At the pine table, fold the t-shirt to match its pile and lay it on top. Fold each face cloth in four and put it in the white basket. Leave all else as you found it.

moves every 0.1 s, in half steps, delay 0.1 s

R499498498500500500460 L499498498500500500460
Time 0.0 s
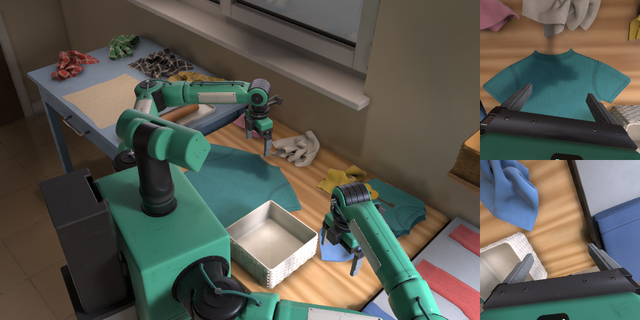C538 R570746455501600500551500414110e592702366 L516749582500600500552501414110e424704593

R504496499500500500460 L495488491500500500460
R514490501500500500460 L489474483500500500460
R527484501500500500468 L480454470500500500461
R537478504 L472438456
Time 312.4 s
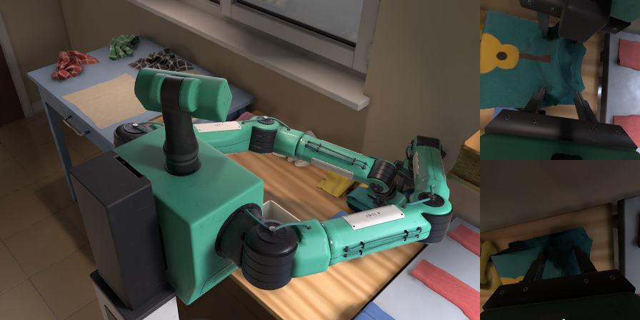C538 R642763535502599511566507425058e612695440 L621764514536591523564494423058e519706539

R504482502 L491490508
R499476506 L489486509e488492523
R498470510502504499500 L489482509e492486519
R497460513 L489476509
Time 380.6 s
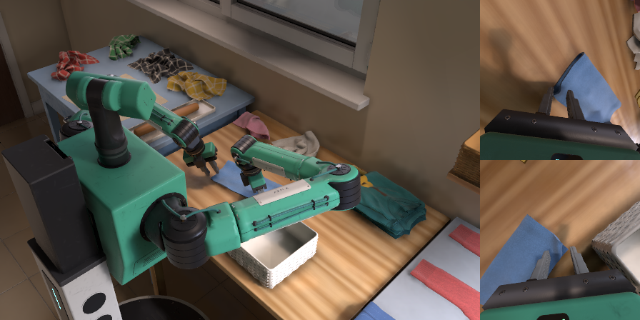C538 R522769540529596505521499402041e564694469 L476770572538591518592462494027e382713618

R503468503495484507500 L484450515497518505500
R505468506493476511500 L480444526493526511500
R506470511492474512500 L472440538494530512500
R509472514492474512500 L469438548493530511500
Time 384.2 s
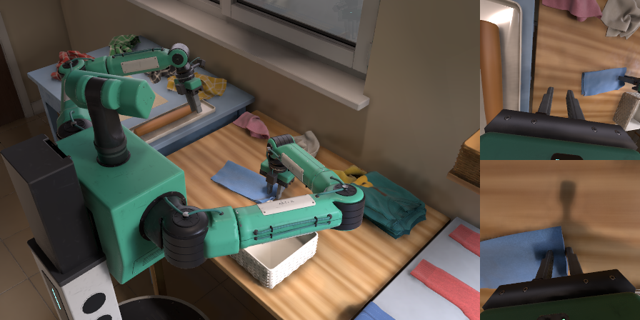C538 R532776550494600504580507441027e567705462 L460736618524596487566474429027e355697615

hold
L500498497
R502508496500500500503
hold
hold
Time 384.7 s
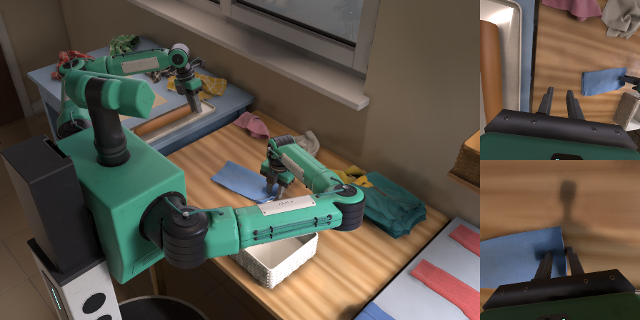C538 R532776550494600505580508441030e567706461 L460736618524596487565474429027e355697615

R500508497499500498470
hold
hold
R501510494
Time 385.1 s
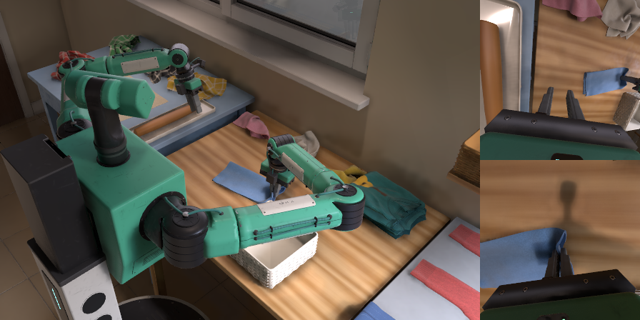C538 R532776550494600505581508441004e567705462 L460736618524596487566474429027e355697615

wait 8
R499504496
R497498497496500495500
R493490501495500494500e494486521
R490480503495500494500e492480525
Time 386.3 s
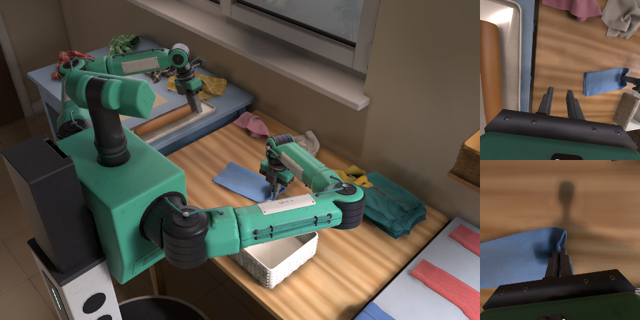C538 R531775550496600503581505441004e567705462 L460736618524596487566474429027e355697615

R487472506495500494500e490478529
R485466510495500494500 Le503492500
R483464511494500492500
R479460515494500492500
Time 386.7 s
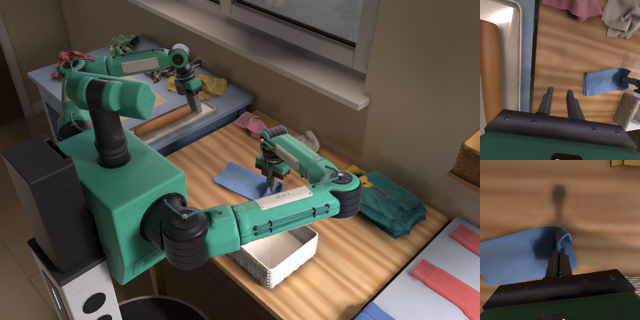C538 R529770552500600500581499441003e565700467 L460736618524596487566474429027e355697614

R476462515495500491500
R473460517495500491500
R470460520494500492500
R470464520494500492500
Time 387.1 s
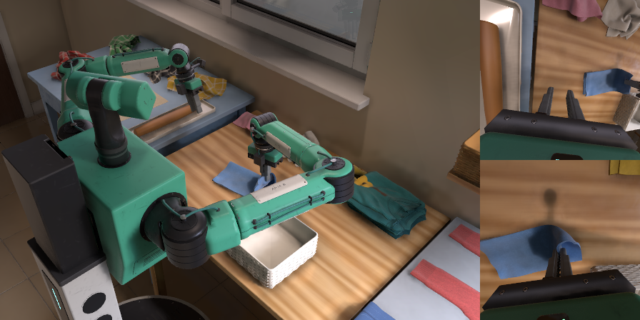C538 R523762556506600496580492441003e562695475 L460736618524596487566474429027e355697614

R470468520494500492500
R468470521495500491500
R466472522494500489500
R466474522494500489500
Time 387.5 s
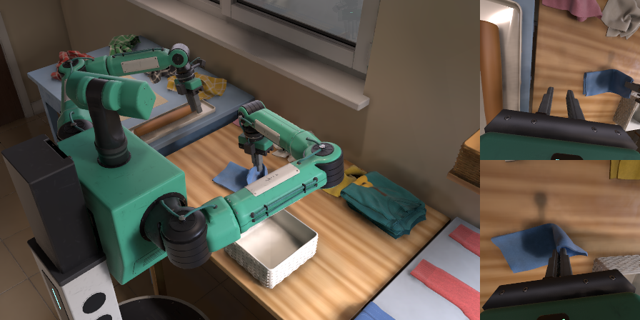C538 R517755561512599491580485441003e556690484 L460736618524596487566474429027e355697614

R471482518495500494500
R479488512496500495500
R489492506
hold
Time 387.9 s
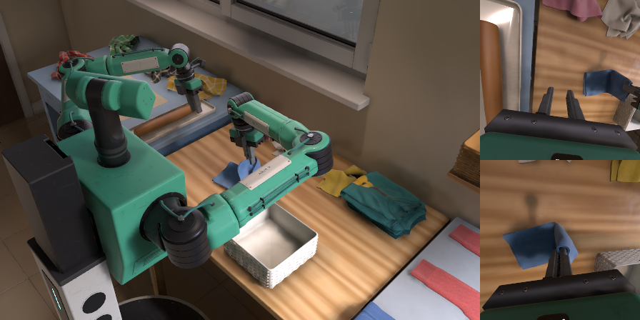C538 R511752565517598487579479442003e550687492 L460736618524596487566474429027e355697614

hold
hold
hold
hold
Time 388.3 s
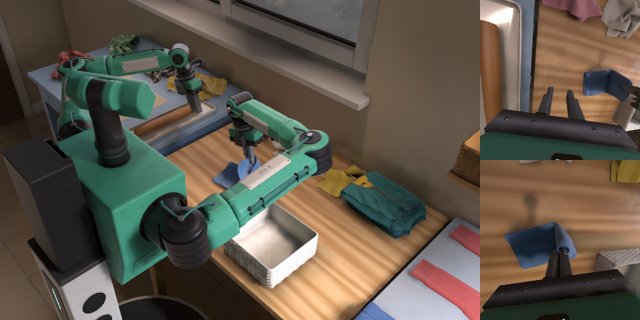C538 R511752565517598487579479442003e549687493 L460736618524596487566474429027e355697614

hold
hold
hold
hold
hold
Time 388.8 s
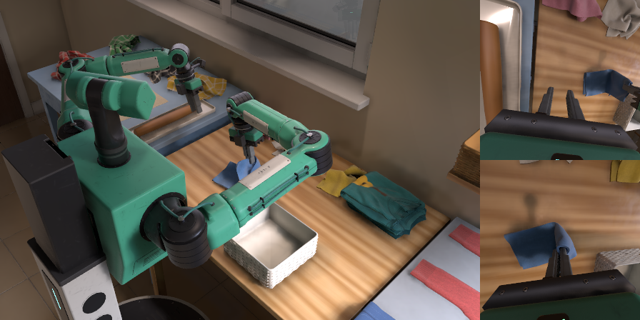C538 R511752565517598487579479442003e549687493 L460736618524596487566474429027e355697614

hold
hold
R507502492501500502500
R516508485504500505500
R525516477505500506500
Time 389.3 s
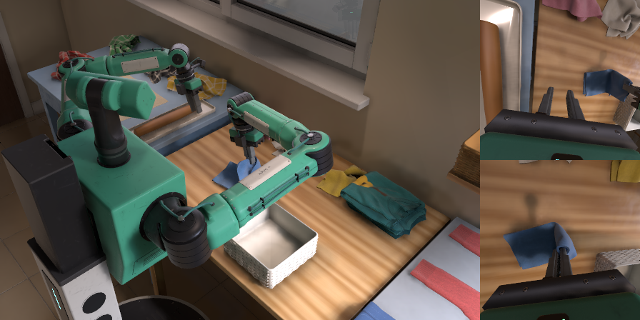C538 R512752564516598488579480442003e550687492 L460736618524596487566474429027e355697614

R531522475506500508500
R533524474506500511500
R533526474507500512500
R531526475508500509500
